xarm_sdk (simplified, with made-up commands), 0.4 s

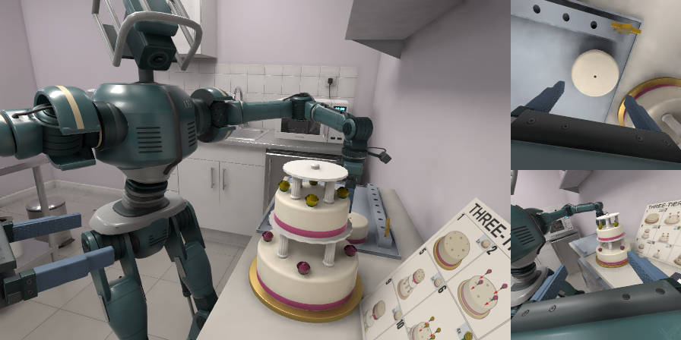R 394 -318 239, 8 99 -9, 100 -8 0, 110. L 499 328 117, 0 0 -100, 37 -93 0, 109. Base. Camera 757 -429 438, -59 75 -30, 77 63 4
right.set_servo_cartesian([393.5, -317.8, 238.6, 176.9, -84.7, 88.7])
right.set_gripper_position(850)
left.set_servo_cartesian([498.9, 327.8, 117.5, 179.8, -0.1, 22.0])
left.set_gripper_position(844)
base.move(0.0, 0.0, 0.0)

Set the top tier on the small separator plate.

right.set_servo_cartesian([393.7, -318.0, 238.3, 177.0, -84.8, 88.6])
left.set_servo_cartesian([499.1, 333.6, 91.1, 179.8, -0.3, 22.0])
base.move(0.0, 0.2, 0.0)
